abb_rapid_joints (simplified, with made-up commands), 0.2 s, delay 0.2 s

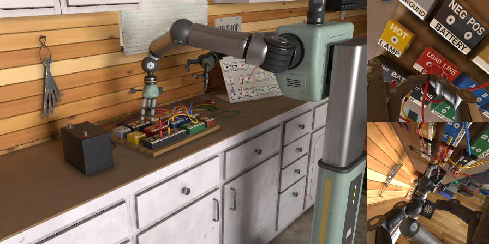R joints 87 33 -91 90 -25 20 -48, 639 84 279, 16 89 -42, -85 -9 -52, 20, tips 0 -20 129, 23 103 129, 0 18 130, -23 101 131. L joints 106 27 -132 63 -68 27 -110, 652 328 121, -4 4 -100, 56 -83 -6, 0, tips 0 11 143, 23 -86 142, 0 -7 144, -23 -77 145. Torso joints 832. Base. Camera -611 1358 658, 67 -66 -33, -70 -71 -2
T_ROB_R: MoveAbsJ [86.5,33.3,-90.6,89.6,-25.0,19.6,-48.0], v10, fine, tool0;
T_ROB_R: g_MoveTo 20.4;
T_ROB_R: Set_thumb [0.0,-19.8,128.9];
T_ROB_R: Set_index [23.0,102.7,129.0];
T_ROB_R: Set_middle [0.0,18.3,130.4];
T_ROB_R: Set_ring [-23.0,100.8,130.9];
T_ROB_L: MoveAbsJ [106.3,26.8,-132.3,63.1,-67.9,27.5,-110.1], v10, fine, tool0;
T_ROB_L: g_MoveTo 0.2;
T_ROB_L: Set_thumb [0.0,11.0,143.0];
T_ROB_L: Set_index [23.0,-86.0,142.0];
T_ROB_L: Set_middle [0.0,-6.9,143.6];
T_ROB_L: Set_ring [-23.0,-77.4,145.2];
Set_torso [832.5];
Set_base [0.0,0.0,0.0];

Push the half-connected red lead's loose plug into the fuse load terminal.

T_ROB_R: MoveAbsJ [86.5,33.2,-90.6,89.6,-25.0,19.6,-48.1], v10, fine, tool0;
T_ROB_R: g_MoveTo 20.9;
T_ROB_R: Set_thumb [0.0,-20.1,129.2];
T_ROB_R: Set_index [23.0,102.8,128.8];
T_ROB_R: Set_middle [0.0,19.0,130.1];
T_ROB_R: Set_ring [-23.0,103.0,129.0];
T_ROB_L: MoveAbsJ [105.8,26.9,-132.2,63.3,-67.4,26.9,-109.9], v10, fine, tool0;
T_ROB_L: g_MoveTo 0.0;
T_ROB_L: Set_thumb [0.0,-8.2,132.7];
T_ROB_L: Set_index [23.0,-89.3,139.5];
T_ROB_L: Set_middle [0.0,21.3,126.3];
T_ROB_L: Set_ring [-23.0,-78.2,145.2];
Set_base [0.1,0.2,0.0];
